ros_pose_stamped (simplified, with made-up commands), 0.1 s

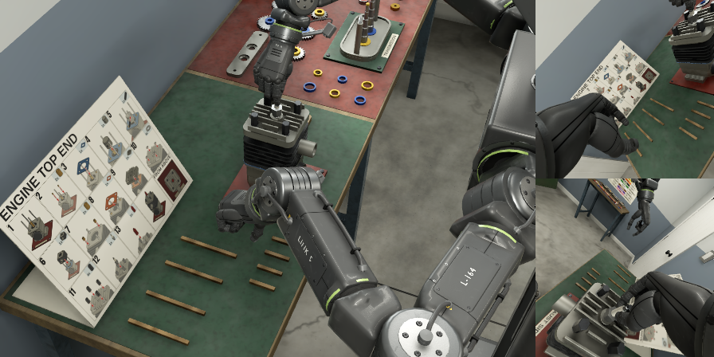R 531 -50 1069, 2 2 -100, 5 100 2, 0, tips 11 30 104, 17 46 105, 5 37 57, -8 34 51, -18 33 46. L 453 288 1072, 0 0 -100, -96 26 0, 14, tips 13 -20 105, 13 -58 106, 5 -36 62, -8 -34 56, -18 -33 50. Base. Camera 150 930 1954, 26 -63 -73, -92 -38 1
right_pose: {position: {x: 0.5313, y: -0.0504, z: 1.0688}, orientation: {x: 0.026, y: 1.000, z: 0.011, w: 0.012}}
right_gripper: {position: 0.0000}
right_thumb: {thumb_x: 0.0108, thumb_y: 0.0302, thumb_z: 0.1036}
right_index: {index_x: 0.0171, index_y: 0.0462, index_z: 0.1052}
right_middle: {middle_x: 0.0051, middle_y: 0.0366, middle_z: 0.0570}
right_ring: {ring_x: -0.0081, ring_y: 0.0339, ring_z: 0.0511}
right_little: {little_x: -0.0179, little_y: 0.0333, little_z: 0.0462}
left_pose: {position: {x: 0.4528, y: 0.2876, z: 1.0717}, orientation: {x: 0.607, y: -0.795, z: 0.001, w: 0.001}}
left_gripper: {position: 0.0142}
left_thumb: {thumb_x: 0.0129, thumb_y: -0.0205, thumb_z: 0.1046}
left_index: {index_x: 0.0129, index_y: -0.0581, index_z: 0.1057}
left_middle: {middle_x: 0.0052, middle_y: -0.0365, middle_z: 0.0619}
left_ring: {ring_x: -0.0084, ring_y: -0.0340, ring_z: 0.0557}
left_little: {little_x: -0.0176, little_y: -0.0332, little_z: 0.0502}
base: {forward: 0.0000, left: 0.0000, turn_left: 0.000}

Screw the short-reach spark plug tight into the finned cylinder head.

right_pose: {position: {x: 0.5309, y: -0.0501, z: 1.0693}, orientation: {x: 0.228, y: 0.973, z: 0.018, w: 0.009}}
right_thumb: {thumb_x: 0.0164, thumb_y: 0.0463, thumb_z: 0.0975}
right_index: {index_x: 0.0163, index_y: 0.0302, index_z: 0.0978}
right_middle: {middle_x: 0.0051, middle_y: 0.0366, middle_z: 0.0549}
right_ring: {ring_x: -0.0081, ring_y: 0.0339, ring_z: 0.0498}
right_little: {little_x: -0.0177, little_y: 0.0338, little_z: 0.0448}
left_pose: {position: {x: 0.4525, y: 0.2875, z: 1.0718}, orientation: {x: 0.607, y: -0.794, z: 0.000, w: 0.000}}
left_gripper: {position: 0.0141}
left_thumb: {thumb_x: 0.0133, thumb_y: -0.0207, thumb_z: 0.1046}
left_index: {index_x: 0.0128, index_y: -0.0579, index_z: 0.1057}
left_middle: {middle_x: 0.0051, middle_y: -0.0358, middle_z: 0.0615}
left_ring: {ring_x: -0.0084, ring_y: -0.0340, ring_z: 0.0551}
left_little: {little_x: -0.0174, little_y: -0.0332, little_z: 0.0503}
base: {forward: -0.0001, left: -0.0001, turn_left: 0.000}
